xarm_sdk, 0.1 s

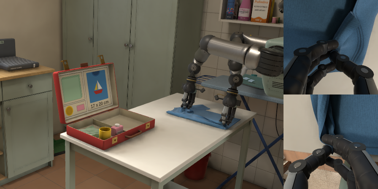R 305 81 40, 0 30 -95, 0 -95 -30, 0, tips 0 -7 145, 23 -5 144, 0 10 149, -23 -7 143. L 586 22 44, 0 24 -97, -1 97 24, 0, tips 0 7 144, 23 3 144, 0 -10 148, -23 5 144. Base. Camera -353 1699 662, 58 -76 -28, -78 -62 6
right.set_servo_cartesian([305.2, 80.6, 39.7, -162.3, -0.2, 0.0])
right.set_gripper_position(0)
right.move_thumb(0.0, -7.3, 144.9)
right.move_index(23.0, -5.1, 144.1)
right.move_middle(0.0, 10.3, 148.5)
right.move_ring(-23.0, -6.6, 143.4)
left.set_servo_cartesian([586.4, 21.8, 44.3, 166.1, 0.2, -179.2])
left.set_gripper_position(0)
left.move_thumb(0.0, 7.0, 144.1)
left.move_index(23.0, 3.4, 143.7)
left.move_middle(0.0, -10.0, 148.4)
left.move_ring(-23.0, 4.7, 143.8)
base.move(0.0, 0.0, 0.0)

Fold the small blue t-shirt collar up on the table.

right.set_servo_cartesian([305.5, 79.4, 37.1, -161.9, -0.4, 0.0])
right.move_thumb(0.0, 4.6, 139.1)
right.move_index(23.0, -5.9, 143.6)
right.move_middle(0.0, -2.5, 143.6)
right.move_ring(-23.0, -7.1, 143.7)
left.set_servo_cartesian([586.7, 18.9, 41.2, 165.9, 0.4, -179.3])
left.move_thumb(0.0, -3.3, 139.0)
left.move_index(23.0, 3.0, 143.5)
left.move_middle(0.0, 2.6, 143.5)
left.move_ring(-23.0, 4.6, 143.7)
